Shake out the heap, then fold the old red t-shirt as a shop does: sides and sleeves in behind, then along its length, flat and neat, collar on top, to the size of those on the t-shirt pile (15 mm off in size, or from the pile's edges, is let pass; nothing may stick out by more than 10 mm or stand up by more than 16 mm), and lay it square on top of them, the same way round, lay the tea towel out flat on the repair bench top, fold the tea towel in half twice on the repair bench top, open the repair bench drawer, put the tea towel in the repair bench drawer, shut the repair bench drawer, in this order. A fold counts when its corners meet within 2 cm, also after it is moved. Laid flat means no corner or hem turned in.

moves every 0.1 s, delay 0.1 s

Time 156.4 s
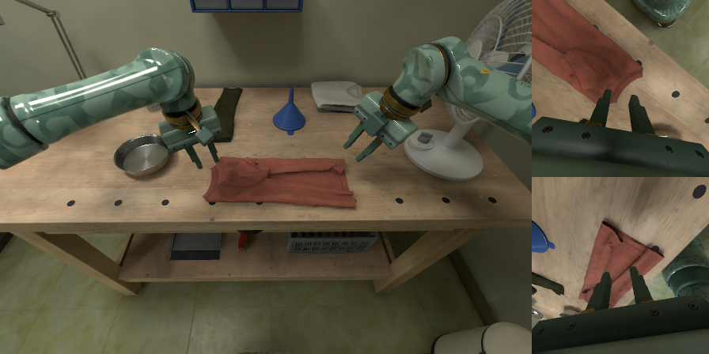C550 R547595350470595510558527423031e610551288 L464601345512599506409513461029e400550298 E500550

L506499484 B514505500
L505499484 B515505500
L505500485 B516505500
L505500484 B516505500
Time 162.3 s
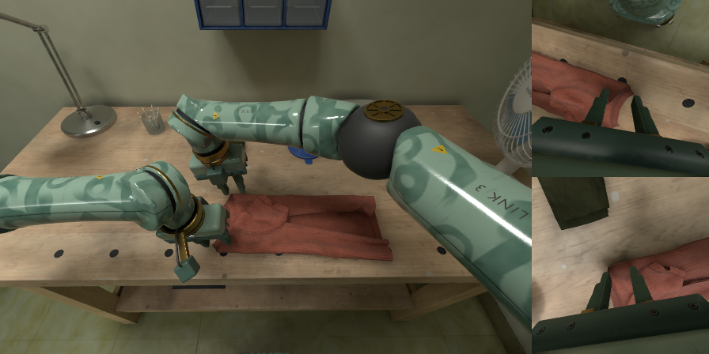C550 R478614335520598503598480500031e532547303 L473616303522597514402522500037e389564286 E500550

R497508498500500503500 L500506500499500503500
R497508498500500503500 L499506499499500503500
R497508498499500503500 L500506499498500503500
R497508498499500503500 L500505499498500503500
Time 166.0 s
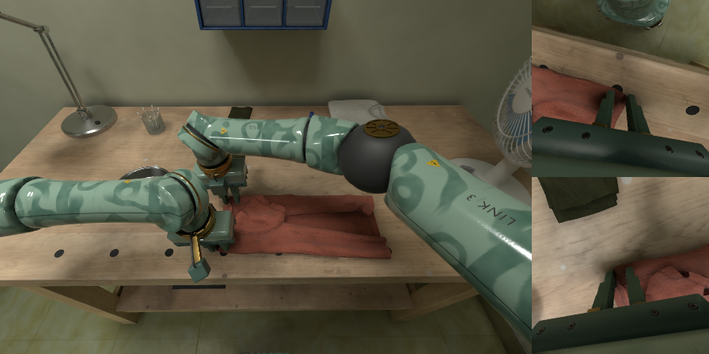C550 R475623334512599502599488500019e533553303 L473624303513599510401513501020e394566289 E500550

hold
R500502500500500500495 L501501500500499500495
hold
L500501500500500500500
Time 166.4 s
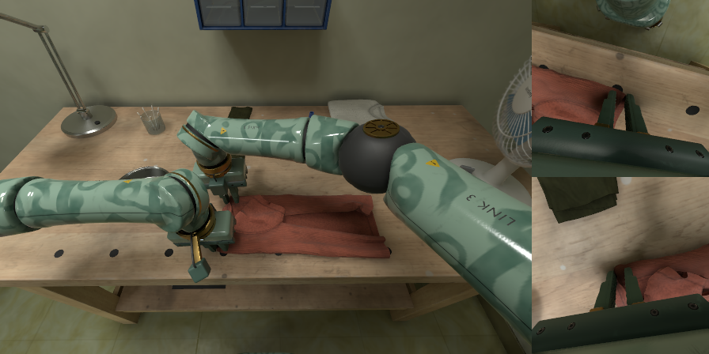C550 R475623334512599502599488500015e533553303 L473624303513599510401513501016e394566289 E500550

hold
R500502500500500500495 L500502500500500500495
hold
R500500500 L500500500
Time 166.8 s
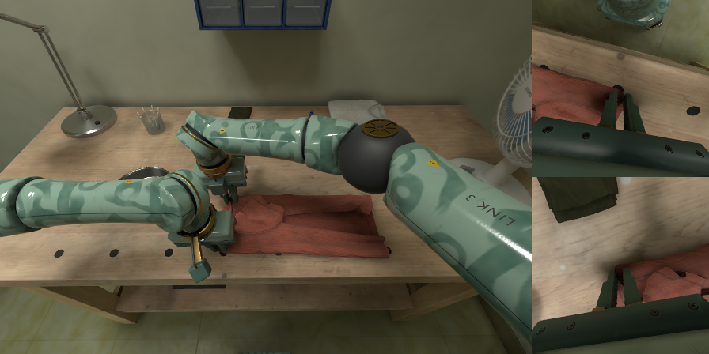C550 R475623334512599502599488499011e533553303 L473624303513599510401513500011e394567289 E500550

hold
hold
hold
hold
R500501500500500500489 L500500500500500500489
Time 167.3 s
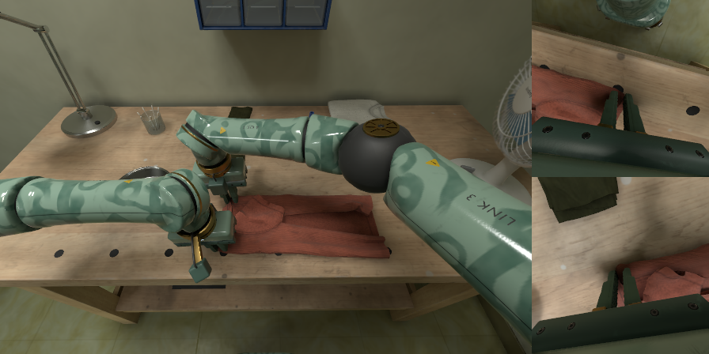C550 R475622334512599502599488499011e533553303 L473624303513599510401513500011e394566289 E500550

L500501500
hold
R500502500
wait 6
R502498500 L501498500
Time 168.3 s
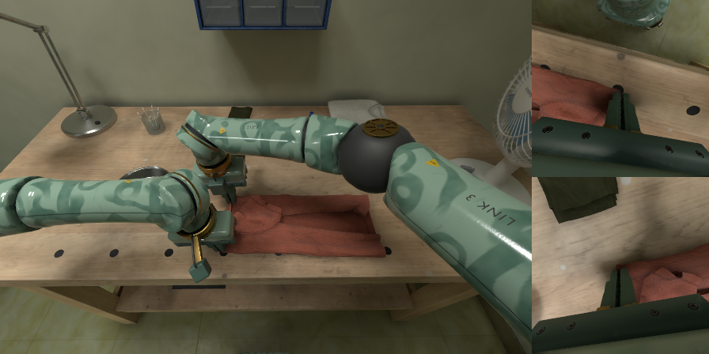C550 R475622334512599502599488499003e533553303 L473624303513599510401513500002e394566289 E500550

R503494500 L503494500
R504491500 L504491500
R503490499 L504490500
R503490499 L504490499
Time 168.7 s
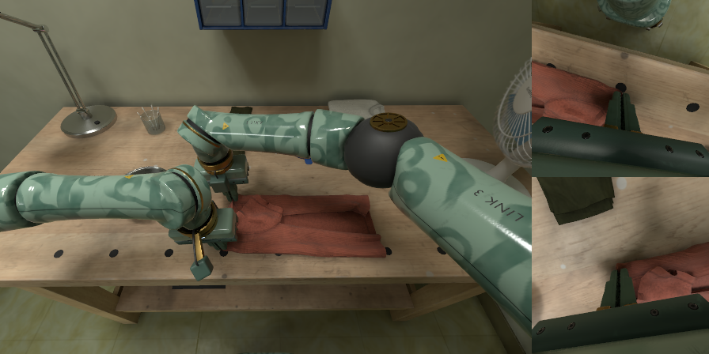C550 R476620334512599502599488500003e535552304 L474621303513599510401513500002e395565290 E500550

R504490500 L504490499
R504491500 L504490500
R503491500 L503492500
L501495500
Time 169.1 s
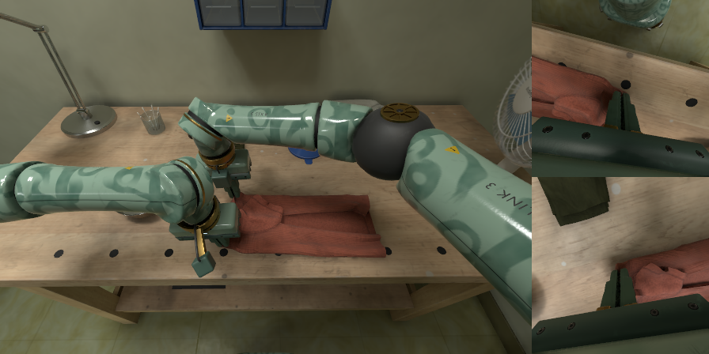C550 R478616334512599502599488500003e537549305 L476617303513599510401513500002e396562292 E500550

L500498499
hold
hold
R503496499 L503496500
R506491499 L507491499
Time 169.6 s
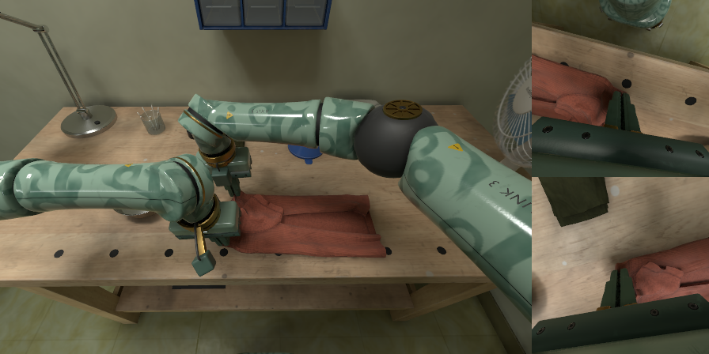C550 R478615334512599502599488500003e537548305 L476616303513599510401513500002e397562293 E500550

R510487500 L511487499
R513485500 L514485499
R515485500 L516484499
R515486499500500501500 L517485499
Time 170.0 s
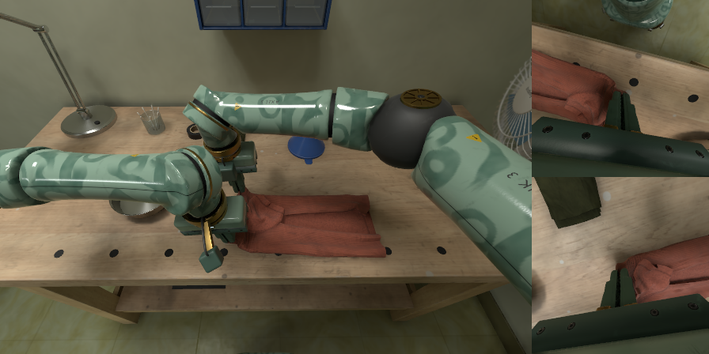C550 R482610334512599502599488500003e542545307 L480611303513599510401513500002e401558296 E500550

R515486499500500502500 L517486499501500501500
R516487500500500503500 L517487499501500502500
R516489500499500504500 L518489499501500503500
R517490499499500505500 L519489499501500503500
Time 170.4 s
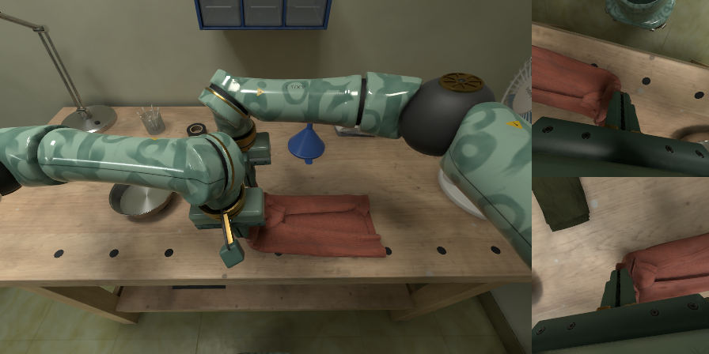C550 R489604334509600503600491500003e552541308 L488605303511599511401511500002e409553302 E500550

R518490499500500505500 L519490499501500503500
R518491499500500504500 L519491499501500503500e525492508
R515493499500500503500 L516493500
R511495500500500502500 L512495500500500501500
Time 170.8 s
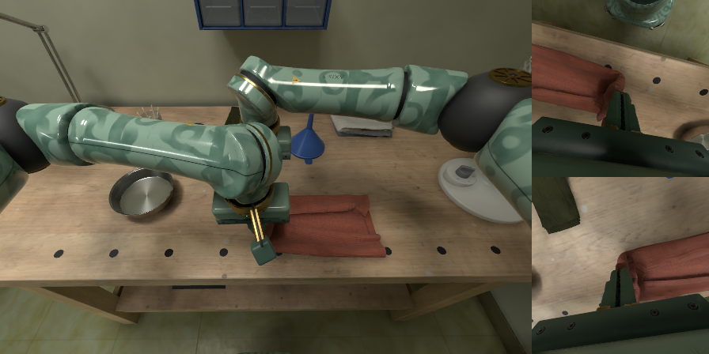C550 R496600334502600502600498500003e564540308 L496601302506599512400506500002e420547306 E500550

R505498500 L506498499
hold
R500500499
hold
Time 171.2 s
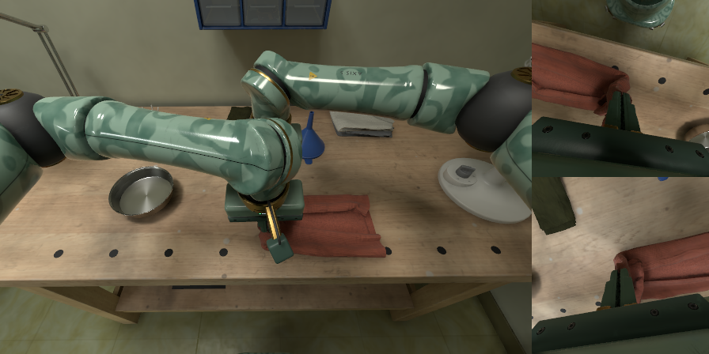C550 R499599334500600502600500500003e567540308 L499600302505599512400505500002e424546307 E500550

R500499500500500501500
hold
R500500499 B500493500
B500480500
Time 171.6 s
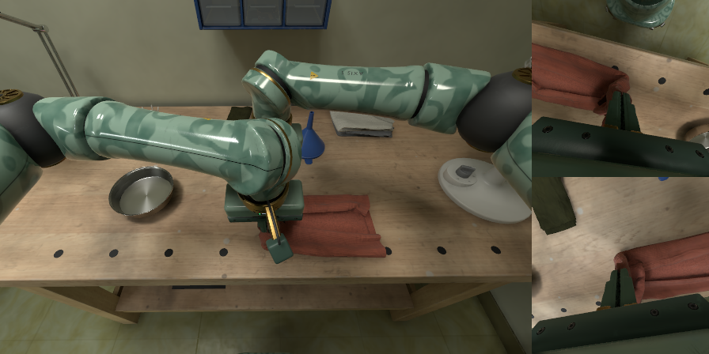C550 R499599334499600502600501500003e568540308 L499600302505599512400505500002e424546307 E500550

B500467500
B500458499
L503499499500500501500 B500456499
B500460500
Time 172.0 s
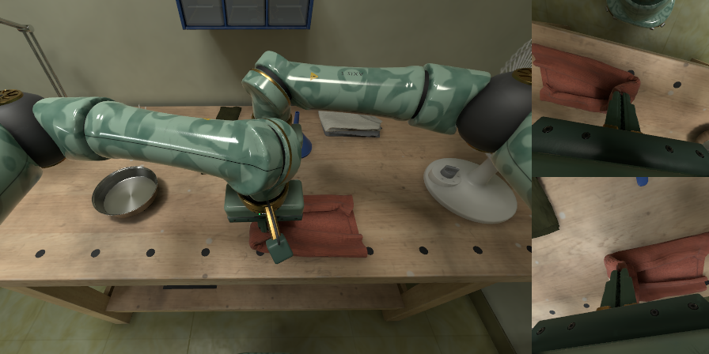C550 R499599334500600502600500500003e571540308 L499600302506599512400506500002e427546307 E500550

B500469500
B500482500
hold
hold
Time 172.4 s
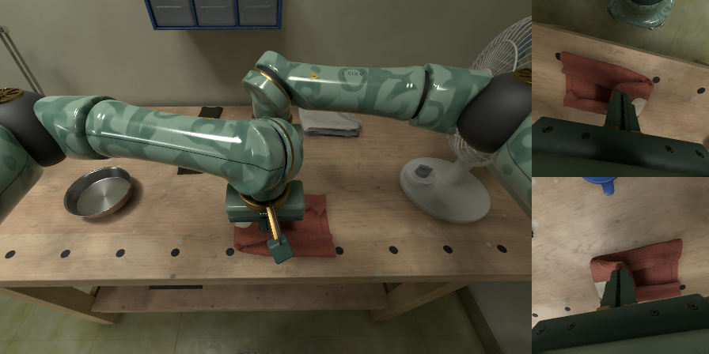C550 R499599334499600502600501500003e567540308 L499600302504599512400504500002e424546307 E500550

hold
hold
hold
L500500500
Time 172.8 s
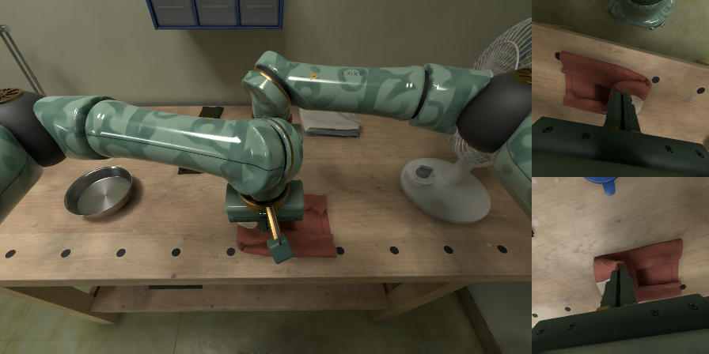C550 R499599334500600502600500500003e568540308 L499600302505599512400505500002e425546307 E500550

hold
hold
hold
hold
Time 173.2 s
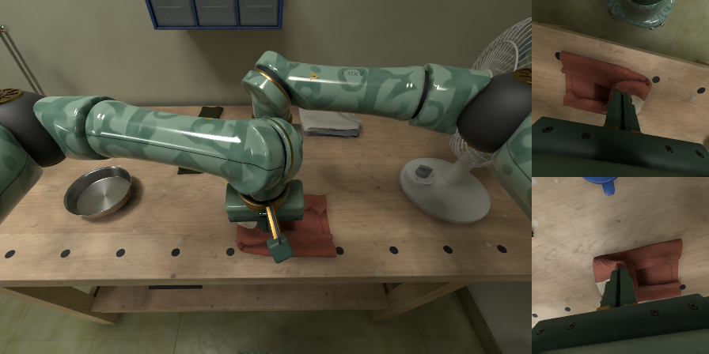C550 R499599334500600502600500500003e568540308 L499600302505599512400505500002e425546307 E500550

hold
R500499501 L500500501 B499500500
R500499503 L500500503 B497500500
R500500505 L500499505 B495500500
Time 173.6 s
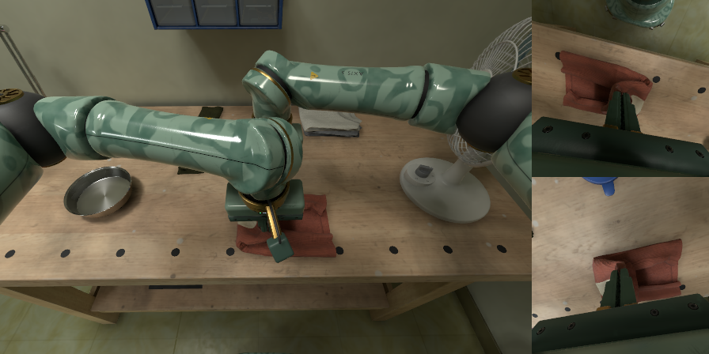C550 R499599334499600502600501500003e568540308 L499600303505599512400505500002e425546307 E500550

R500500507 L500499506 B493500500
R500499508 L500499509 B491500500
R500499510 L500500511 B489500500
R500499512 L500500512 B487500500
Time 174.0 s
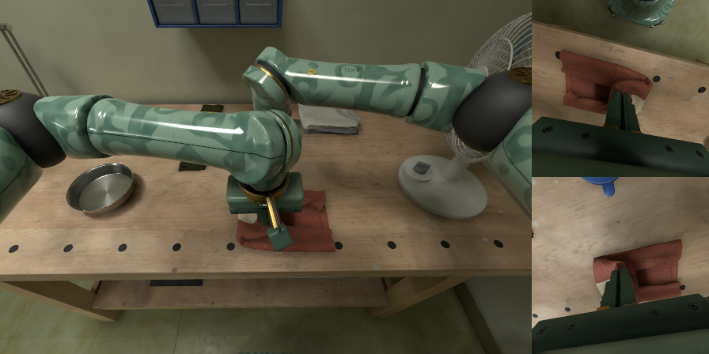C550 R499599338499600502600501500003e567540309 L499600306505599512400505500002e424546308 E500550

R500500514 L500499513 B486500500
R500500514 L500499514 B485500500
R501500515 L500499515 B485500500
R501499516 L499499515 B485500500
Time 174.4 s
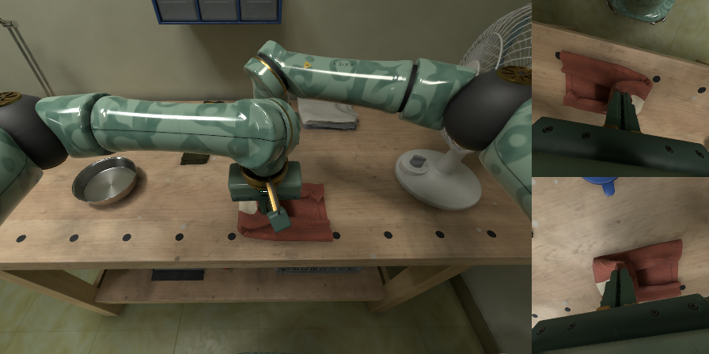C550 R499599344499600502600501500003e564540309 L499600313505599512400505500002e424547308 E500550

R500499516 L499500515 B484500500
R500499515 L500500515e500507499 B484500500
R500499514501500500500 L500499514e502505500 B485500500
R500499514 L500500514e502502500 B486500500
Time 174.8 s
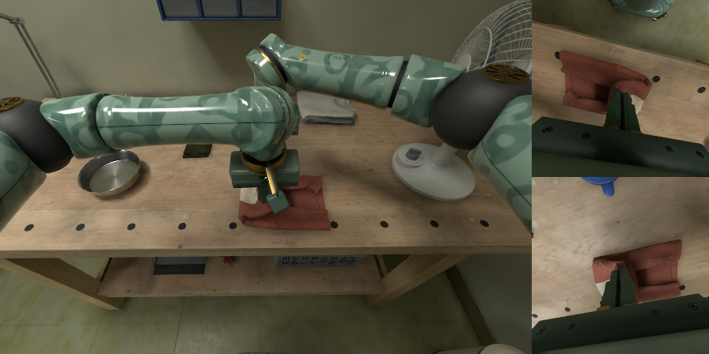C550 R499599351499600502600501500003e560540310 L499600320505599512400505500002e424548308 E500550

R500500513 L500500513e502502500 B487500500
R500499511 L500499511 B489500500
R500500509 L500499509 B490500500
R500499508 L500499508 B492500500
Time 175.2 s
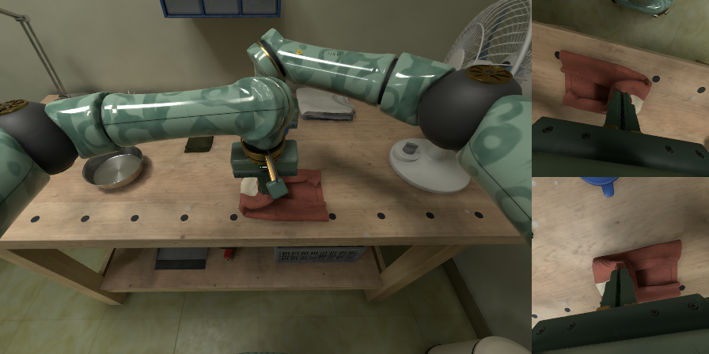C550 R499599357499600502600501500003e556540309 L499600325505599512400505500002e425549307 E500550

R500500506 L500500505 B494500500
R500500504 L500500504 B496500500
hold
R500499500
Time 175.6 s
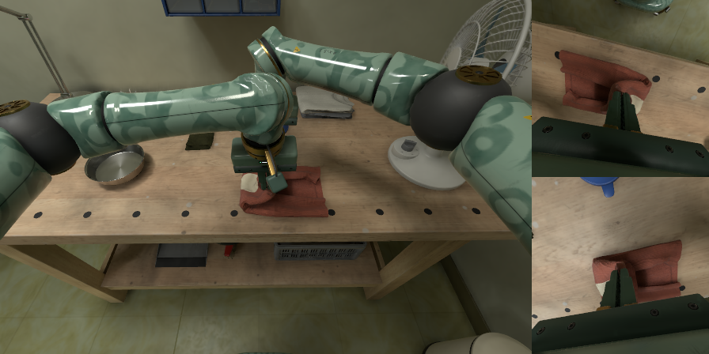C550 R499599359499600502600501500003e553540309 L499600327505599512400505500002e425549307 E500550

hold
hold
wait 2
R503501499500500501500 L503501499500500501500
R506502499500500503500 L507502499500500502500
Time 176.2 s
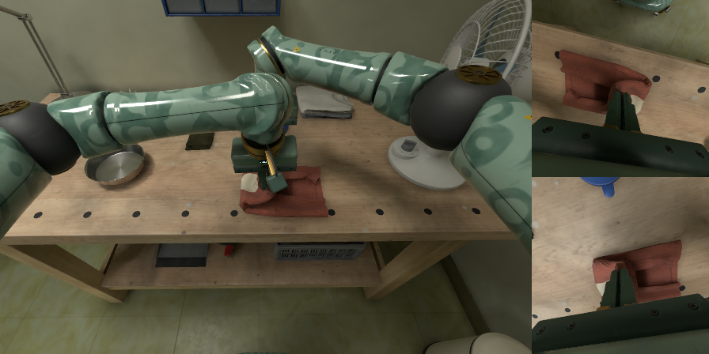C550 R499599359499600502600501500003e553540308 L499600327505599512400505500002e425549307 E500550

R510504499500500504500 L511504500500500503500
R512505499500500505500 L514505500500500503500
R513506499500500506500 L515506499500500503500
R513506499500500506500 L515506498500500503500
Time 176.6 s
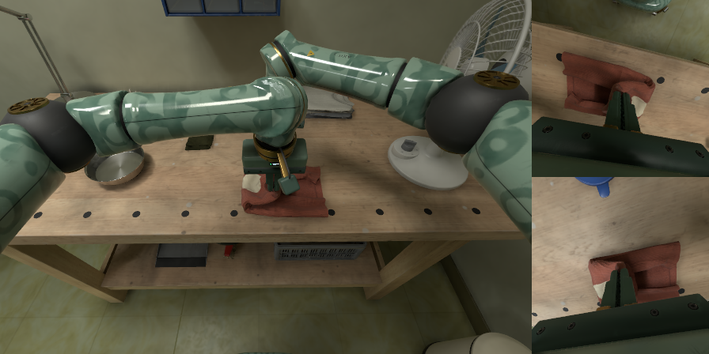C550 R503601359494600502600506500003e560542309 L503602327501599512400501500002e431549308 E500550

R512507499500500505500 L515506498500500504500
R512507499500500505500 L514506499501500504500
R512507499500500506500 L514507499501500503500
R512507499500500506500 L514507499500500503500
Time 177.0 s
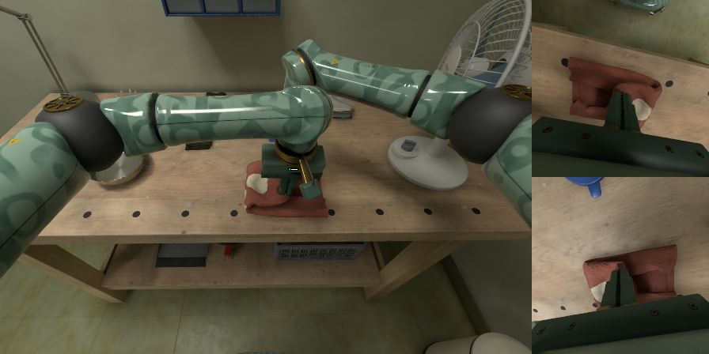C550 R508604359486599502599514500003e569545308 L510604327495599512400495500002e441549308 E500550

R513507499 L515507499
R513507499500500502500 L515507499500500501500
R512508499 L514507500
R512509499 L514507500
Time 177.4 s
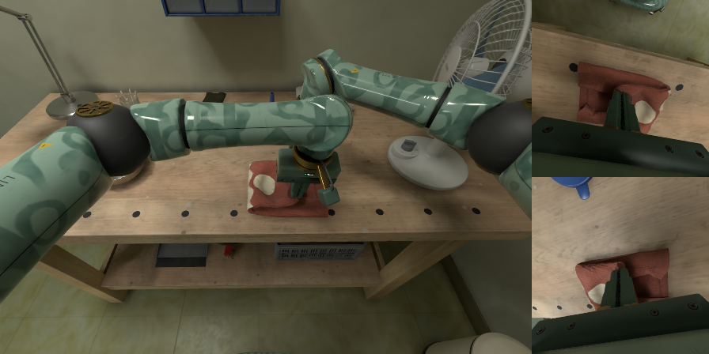C550 R514607359480598503598520500003e576548306 L516608327492599512400492500002e449550307 E500550

R513508499 L514508500
R513508499 L515509499
R513509499 L515509499
R512509499 L513508499
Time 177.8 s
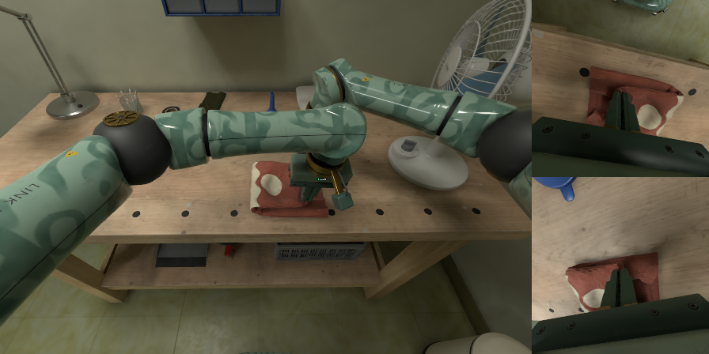C550 R519611359479598503598521500003e581551304 L522612327492599511400492500002e456552305 E500550

R509507500 L510507499
R506505500 L508505500
L504502500
R501500499
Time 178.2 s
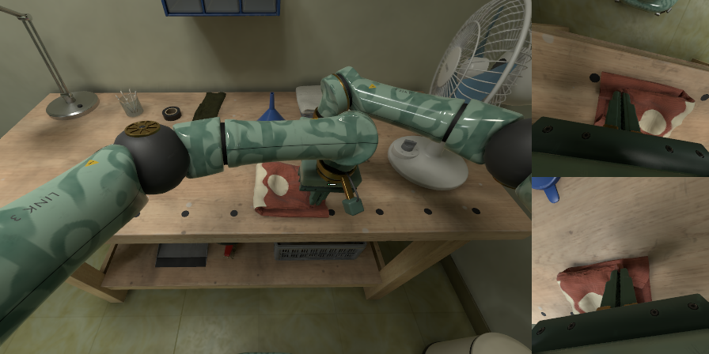C550 R523614359479598502598521500003e583552303 L527615327492599512400492500002e461554303 E500550

hold
hold
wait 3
R502501500500500502500 L502501499500500501500
R505503500500500505500 L504502499501500503500
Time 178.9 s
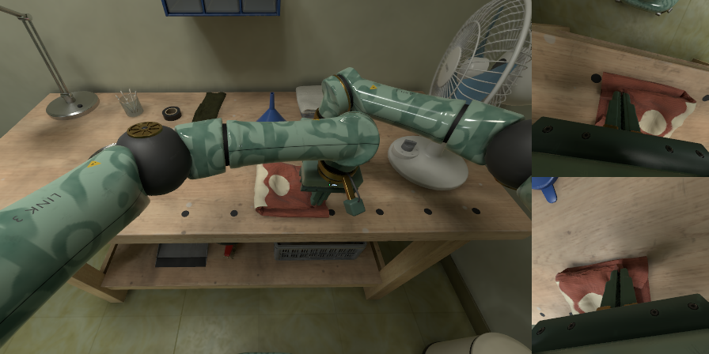C550 R524615359480598502598521500003e583552303 L528615327492599512400492500002e462554303 E500550

R506503499500500506500 L505503499501500503500
R505502499500500506500 L505502500501500503500
R503502500500500506500 L503502500501500503500
R503502500500500506500 L503501499
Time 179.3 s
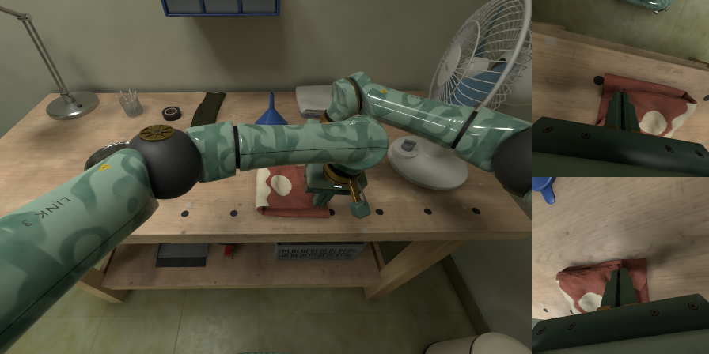C550 R526616359472596502596528500003e587555301 L529616327488598513401488500002e466554301 E500550

R502501499500500507500 L502501500501500502500
R501500499500500506510 L502500500501501503510
R501500500500500504504 L502500499500501502505
R501499500500500501497
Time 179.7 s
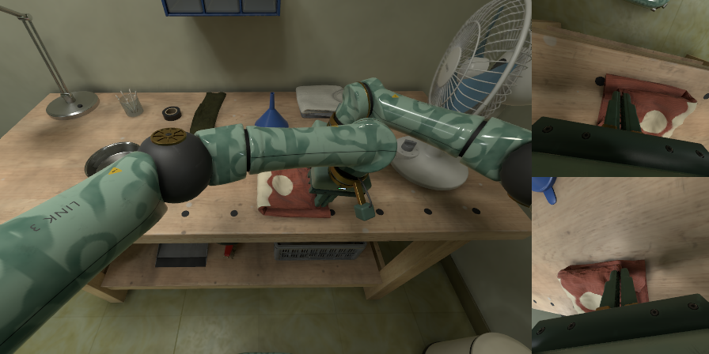C550 R527616359463593502593537500013e590558299 L530617327484598514401484500012e470554300 E500550

hold
R500499499 L500499500500500500505
hold
hold
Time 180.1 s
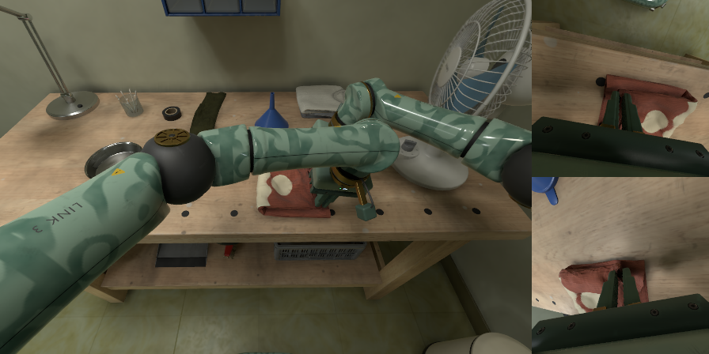C550 R527616359462593502593538500010e591558299 L531617327484598514401484501009e470554299 E500550

hold
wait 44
R500500500500500500504 L500499499500500500504
R500499500
R500499499
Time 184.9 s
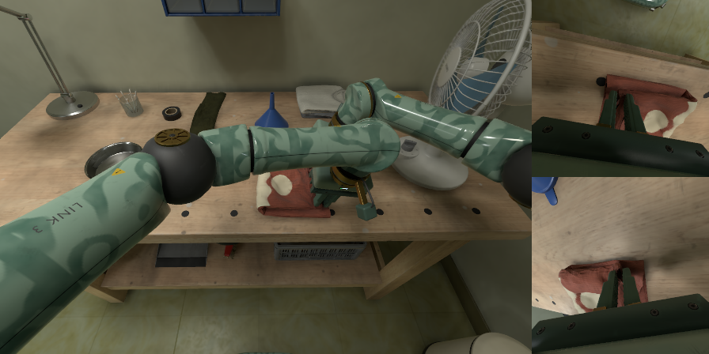C550 R527616359462593502593538500010e590558299 L531617327484598514401484501013e470554299 E500550

hold
hold
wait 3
R503499500500500499500 L503499500501500498500
R505499500500500497500 L507499500501499497500
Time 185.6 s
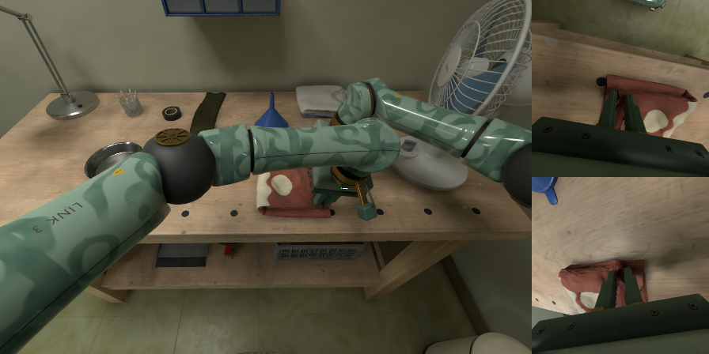C550 R527616359462593502593538500014e591558299 L531617327484598514401484501013e470554299 E500550

R508499499500500495500 L510499499500499495500
R510498499500500494500 L512499499500500493500
R510498500500500494500 L511498500500500492500
R509498500500500493500 L510498500500500492500
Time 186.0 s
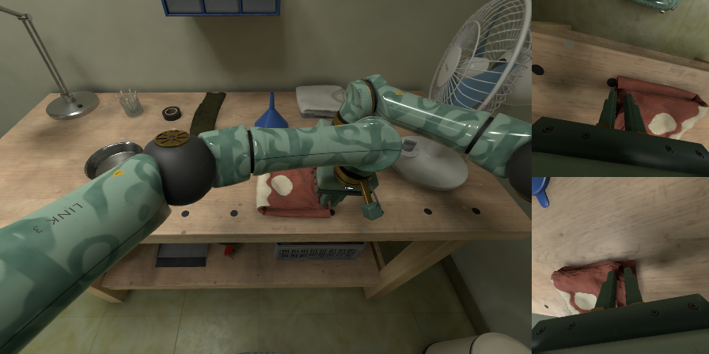C550 R531616359469595502595531500014e591556299 L536616327493599514400492500013e470555299 E500550

R508497500500500493500 L508498499500500492500
R508496499500499494500 L505496500501500493500
R507492499500499496500 L503493500501500495500
R505488499500500497500 L501490499500500497500
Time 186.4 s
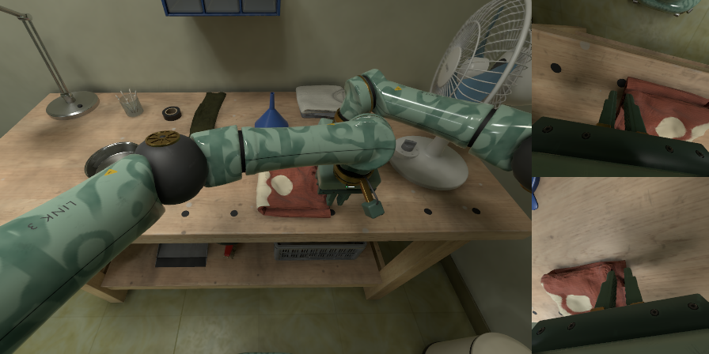C550 R535615359478598502598522500014e591553300 L539615327503599515400503500013e467556300 E500550

R504482499 L499484499
R503477499 L498478500
R502476499 L497477499
R502477499 L496478499
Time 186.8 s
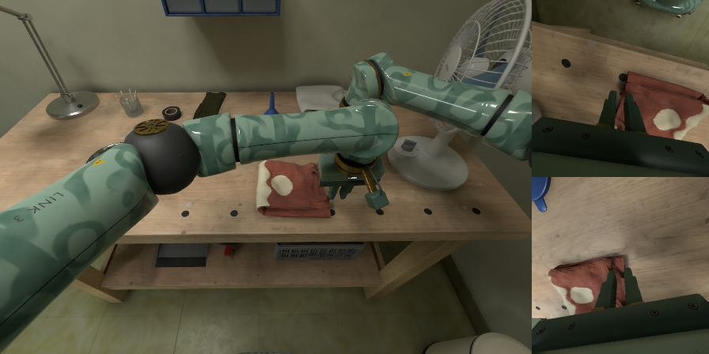C550 R537608359480598502598520500014e592548300 L539609327505599514400505500013e465553302 E500550

R502481498 L494482500
R502485497 L492485500
R501487497 L488486500
R501487497 L482487500
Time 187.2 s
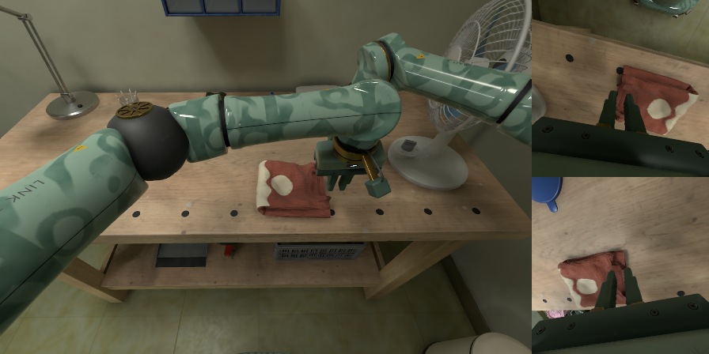C550 R538599358480598502598520500014e594544300 L535600327505599515400505500013e462548304 E500550

R501488496 L477488500499500500500
R501488496 L473488500e474496507
R502489495 L469489500e470497506
R502491494 L466489501e467495505
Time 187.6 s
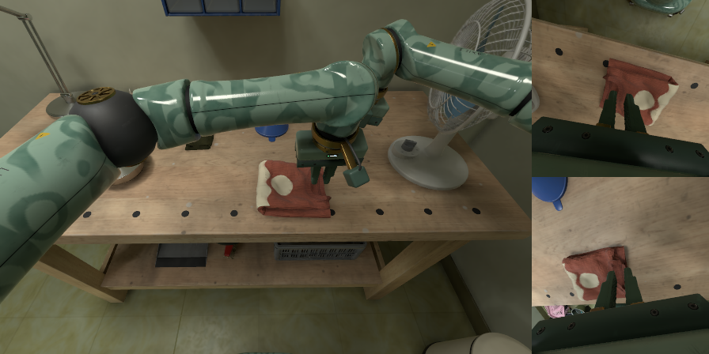C550 R538594356480598502598520500014e596541299 L525595327505599514400505500013e452545307 E500550

R501491494 L462490501499500500500e464493504
R500492493 L459492501e461495502
R500494493 L455493501e458497499
R500496493 L454494501499500501500e457498496
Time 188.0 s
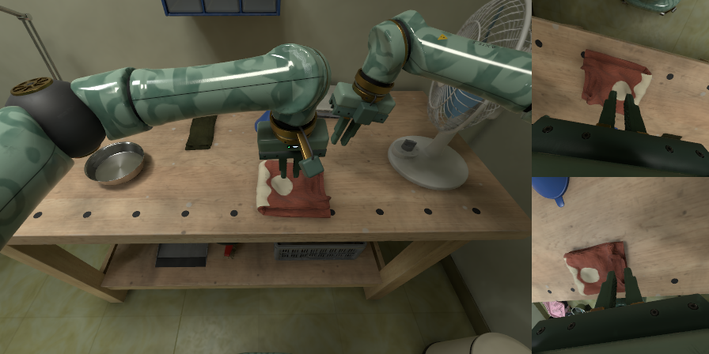C550 R539590354480598502598520500014e598539298 L508591328506599514400506500013e436543308 E500550

R500497494 L461496500
R500498495 L472498500
L485499500
L495500500
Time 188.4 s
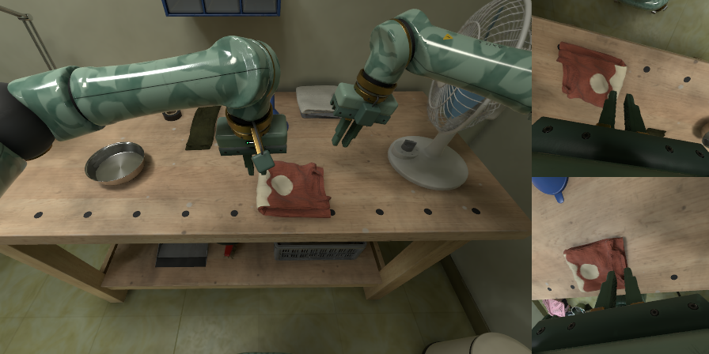C550 R539590352480598502598520500014e599539297 L493589329505599513400505500013e420543307 E500550

hold
hold
hold
R499502500499504500500 L500501501500504500503
R497504501498509501500 L501503502501509500509
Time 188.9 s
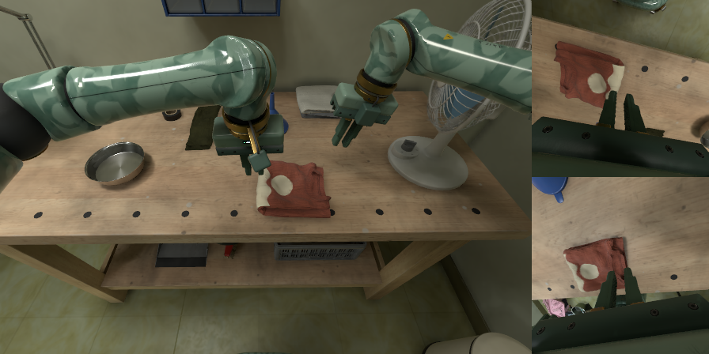C550 R539590352480598502598520500014e599539297 L493590329505599513400505500013e419542306 E500550

R495506501497513501500 L501506504501513499500
R494507502496516500497 L501507505501516499506
R493507503496518500500 L501508505502518499500
R493508502496518501500 L501508505502519499506e499519497
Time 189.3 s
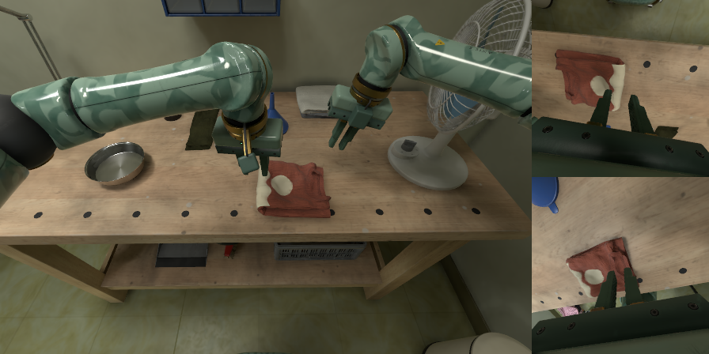C550 R537592352480598501596520481011e597541298 L493592330508599513402506518028e419547306 E500550

R494508502496518501500 L502508505502519500500
R494508503496518500500 L502508505502519500506
R493508502496518500500 L501508505502519499500
R493508502496519501503 L501508505502518499506
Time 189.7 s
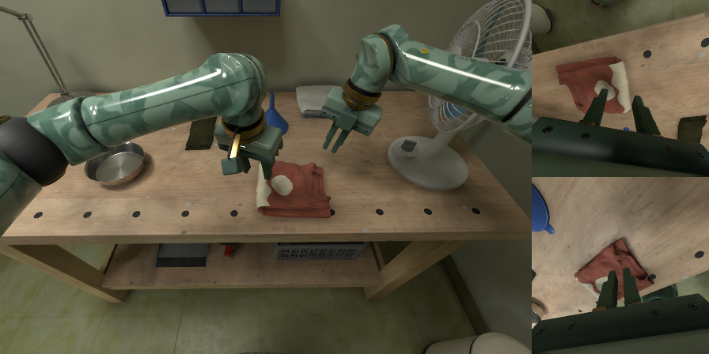C550 R535595354479598500589519458011e595544299 L494595332512599512410505542040e419554305 E500550

R493508502496518501500 L501508504501518499500
R494508502496518500494 L502508505501519500506
R494507503496518500500 L501508505502519500500
R493508503496518501500 L501507505502518499506
